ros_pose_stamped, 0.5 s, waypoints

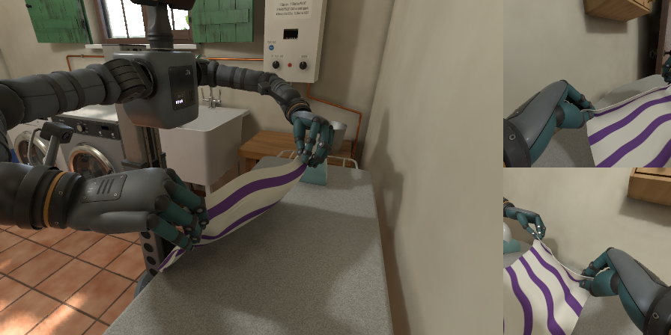R 437 -456 1023, 39 52 -76, 82 19 54, 0, tips 16 40 125, 22 51 126, 7 51 126, -12 47 122, -28 49 109. L 543 -192 1027, 6 -67 -74, -77 44 -47, 0, tips 16 -44 124, 22 -53 126, 4 -51 125, -12 -47 122, -27 -49 109. Camera 607 -688 1230, -32 85 -42, 93 36 1
right_pose: {position: {x: 0.4374, y: -0.4561, z: 1.0229}, orientation: {x: 0.536, y: 0.770, z: 0.347, w: 0.009}}
right_gripper: {position: 0.0000}
right_thumb: {thumb_x: 0.0161, thumb_y: 0.0405, thumb_z: 0.1250}
right_index: {index_x: 0.0221, index_y: 0.0515, index_z: 0.1260}
right_middle: {middle_x: 0.0069, middle_y: 0.0512, middle_z: 0.1260}
right_ring: {ring_x: -0.0123, ring_y: 0.0471, ring_z: 0.1219}
right_little: {little_x: -0.0280, little_y: 0.0494, little_z: 0.1093}
left_pose: {position: {x: 0.5430, y: -0.1918, z: 1.0265}, orientation: {x: 0.406, y: -0.839, z: 0.340, w: 0.127}}
left_gripper: {position: 0.0000}
left_thumb: {thumb_x: 0.0158, thumb_y: -0.0444, thumb_z: 0.1238}
left_index: {index_x: 0.0223, index_y: -0.0529, index_z: 0.1265}
left_middle: {middle_x: 0.0044, middle_y: -0.0511, middle_z: 0.1253}
left_ring: {ring_x: -0.0124, ring_y: -0.0473, ring_z: 0.1219}
left_little: {little_x: -0.0272, little_y: -0.0488, little_z: 0.1093}

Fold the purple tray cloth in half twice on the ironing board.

right_pose: {position: {x: 0.4362, y: -0.4553, z: 1.0224}, orientation: {x: 0.536, y: 0.770, z: 0.347, w: 0.008}}
right_gripper: {position: 0.0002}
right_thumb: {thumb_x: 0.0206, thumb_y: 0.0793, thumb_z: 0.1029}
right_index: {index_x: 0.0188, index_y: 0.0275, index_z: 0.1139}
right_middle: {middle_x: 0.0051, middle_y: 0.0393, middle_z: 0.1192}
right_ring: {ring_x: -0.0123, ring_y: 0.0473, ring_z: 0.1219}
right_little: {little_x: -0.0279, little_y: 0.0496, little_z: 0.1093}
left_pose: {position: {x: 0.5423, y: -0.1926, z: 1.0267}, orientation: {x: 0.406, y: -0.839, z: 0.340, w: 0.127}}
left_thumb: {thumb_x: 0.0204, thumb_y: -0.0798, thumb_z: 0.1028}
left_index: {index_x: 0.0179, index_y: -0.0271, index_z: 0.1142}
left_middle: {middle_x: 0.0050, middle_y: -0.0405, middle_z: 0.1199}
left_ring: {ring_x: -0.0124, ring_y: -0.0475, ring_z: 0.1218}
left_little: {little_x: -0.0271, little_y: -0.0496, little_z: 0.1093}
